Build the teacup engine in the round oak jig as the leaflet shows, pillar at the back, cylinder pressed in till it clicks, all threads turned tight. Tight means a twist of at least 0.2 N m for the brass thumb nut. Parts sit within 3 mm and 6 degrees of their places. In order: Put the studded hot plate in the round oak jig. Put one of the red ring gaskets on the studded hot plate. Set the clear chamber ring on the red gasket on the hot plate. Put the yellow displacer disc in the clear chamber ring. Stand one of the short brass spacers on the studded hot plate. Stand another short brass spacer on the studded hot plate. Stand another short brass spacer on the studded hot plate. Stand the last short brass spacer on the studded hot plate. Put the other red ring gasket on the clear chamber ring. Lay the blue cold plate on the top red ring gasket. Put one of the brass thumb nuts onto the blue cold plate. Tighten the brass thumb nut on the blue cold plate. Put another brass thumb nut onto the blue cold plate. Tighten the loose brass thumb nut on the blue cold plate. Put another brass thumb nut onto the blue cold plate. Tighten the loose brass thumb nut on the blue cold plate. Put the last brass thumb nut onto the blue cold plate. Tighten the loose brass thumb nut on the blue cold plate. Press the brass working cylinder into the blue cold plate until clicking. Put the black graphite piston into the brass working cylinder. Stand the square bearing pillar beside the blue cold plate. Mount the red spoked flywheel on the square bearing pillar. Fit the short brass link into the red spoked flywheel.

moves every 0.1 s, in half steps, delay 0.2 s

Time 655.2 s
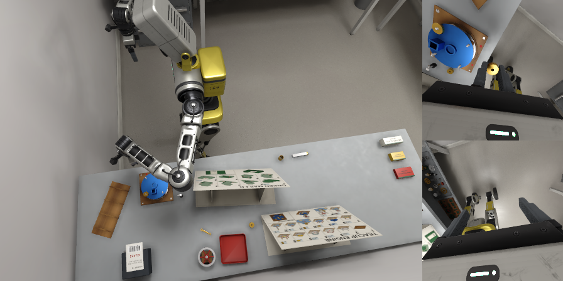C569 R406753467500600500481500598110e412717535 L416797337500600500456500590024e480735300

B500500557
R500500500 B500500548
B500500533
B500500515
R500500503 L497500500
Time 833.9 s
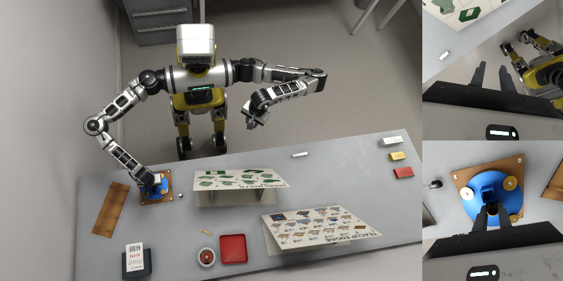C569 R430817312500600500401500483023e380742359 L548753368500600500419500559031e610716401

hold
R500498500500500500510
R500498500500500500508
hold
hold
R500490500
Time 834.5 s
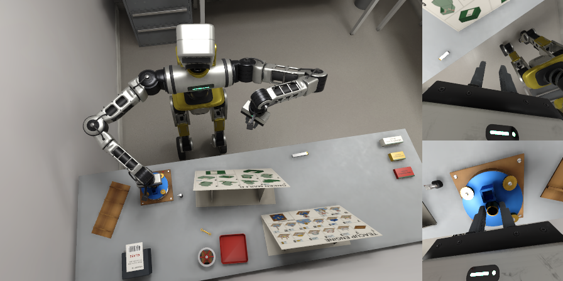C569 R430817312500600500401500483031e380741359 L548753368500600500419500559031e610716401

R500472500501498498500
R504462498500488497500
R510462497496474495500
R520466493493460492495
R538474486493448490500e507488490
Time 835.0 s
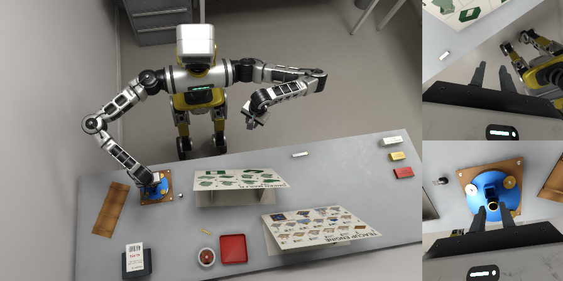C569 R432809311502600499404502473031e379739360 L548753368500600500419500559031e610716401

R555486479491440488500
R567498473488434486500
R572506474489432484500
R572506476489430484500
R569506477489432484500
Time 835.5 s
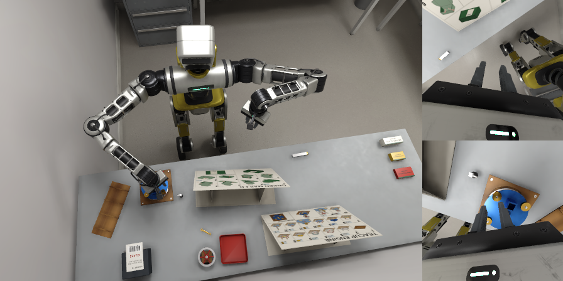C569 R449806305518598496440507420026e385740355 L548753368500600500419500559031e610716401

R567508477489436484500
R556516482490442487500e535514476
R542524487491448488500e531516481
R528530493493458490500e520518490
R515530496493466492500
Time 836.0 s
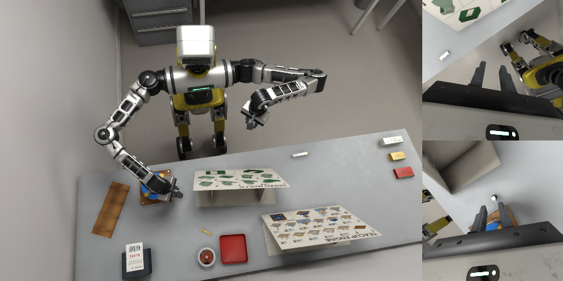C569 R463810300530595500488504401026e394744348 L548753368500600500419500559031e610716401

R506528499495476496500
R501526498497488498500
R500522503498494499500
R499510502
R500502500
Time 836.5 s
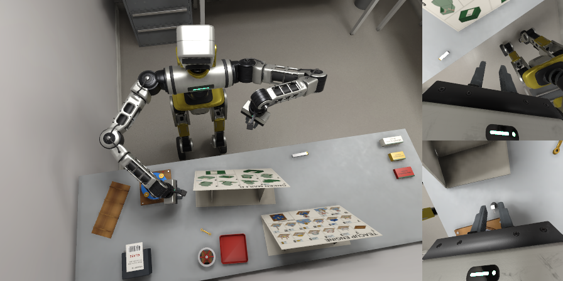C569 R465818300534594503508500400026e397748347 L548753368500600500419500559031e610716401

hold
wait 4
R502514501
R502526501500502497500
R502530501
R500524500
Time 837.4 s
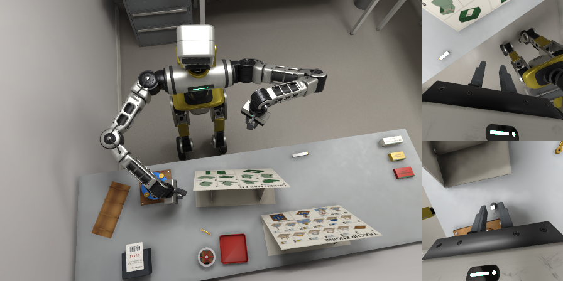C569 R465821300534594503507500400026e397750347 L548753368500600500419500559031e610716401

R500514500
hold
hold
R500500500500500500474
hold
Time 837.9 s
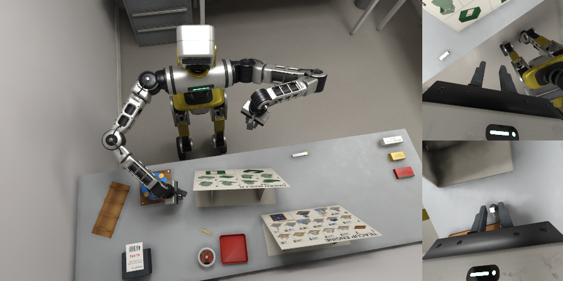C569 R465824300535594503507500400026e398752347 L548753368500600500419500559031e610716401

hold
hold
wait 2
R500482500500502500500
R500462500500508500500
R496454499500520500500
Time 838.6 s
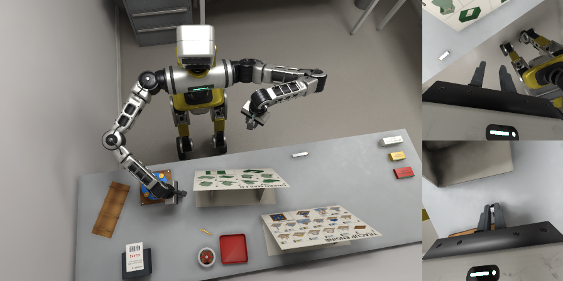C569 R465824300535594503507500400009e397751348 L548753368500600500419500559031e610716401

R492456501500532500500
R480452503500544500500
R468448509500554500500e455464527
R452450514500562500500
R439458519502566501500
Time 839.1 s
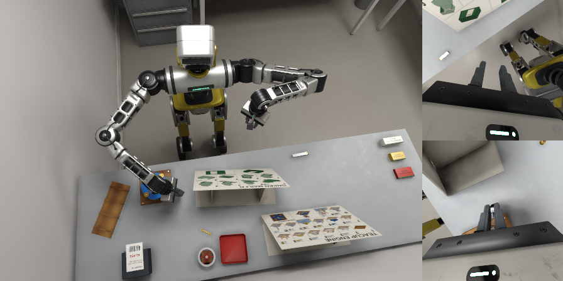C569 R461809301533594490472499404009e389744352 L548753368500600500419500559031e610716401

R431466523503566500500
R428472524501566498500
R429474525500566500500
R433474523500562500500
R440480520500556500500
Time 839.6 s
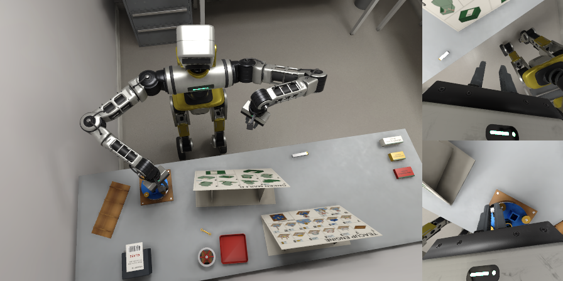C569 R444801306523594474425500434009e374739366 L548753368500600500419500559031e610716401

R450490517502548501500
R466508512502540501500
R481526506500532500500
R492530501500522500500
R497524500500512500500
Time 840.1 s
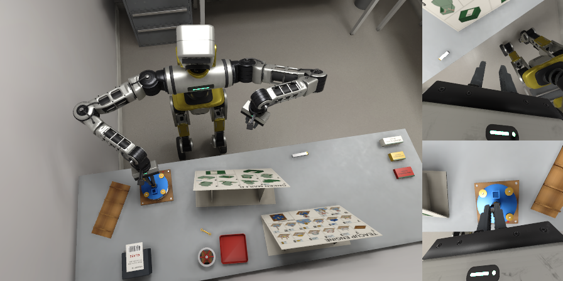C569 R431799311508594466403500477009e370739373 L548753368500600500419500559031e610716401

R500512500500506500500
hold
hold
hold
hold
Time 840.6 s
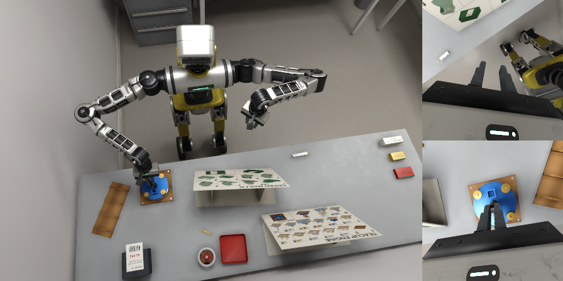C569 R431803311506594466401500483009e370740372 L548753368500600500419500559031e610716401

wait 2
R500502500500502500500
R500504500499504502500e505496494
R500506500499504502500e506494492
R500506500
R500508500
R500510500
R500510500
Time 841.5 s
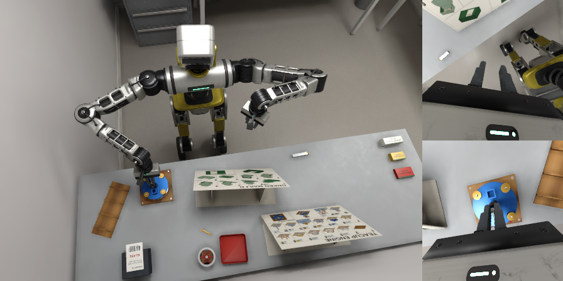C569 R431804311504594465401499485009e371739371 L548753368500600500419500559031e610716401

R500510500
R500510500
R500510500
R499510502
R499512502
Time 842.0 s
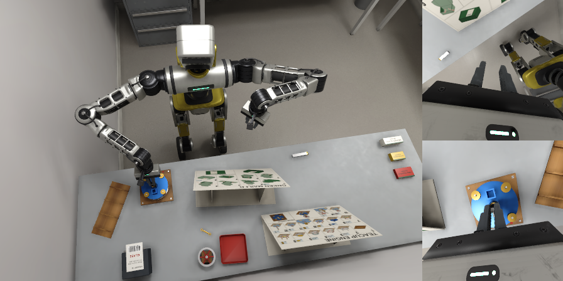C569 R431807311504594465401499485009e371740371 L548753368500600500419500559031e610716401

R499512502
R500512500
R499510502502500501500
R499510502
R499512502
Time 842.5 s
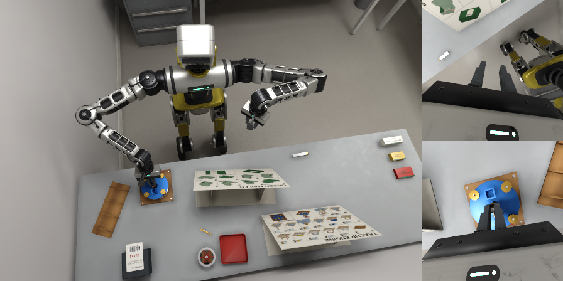C569 R431810311505594465401499485009e371741371 L548753368500600500419500559031e610716401

R499512502
R499510502
hold
hold
R499502502500500500510
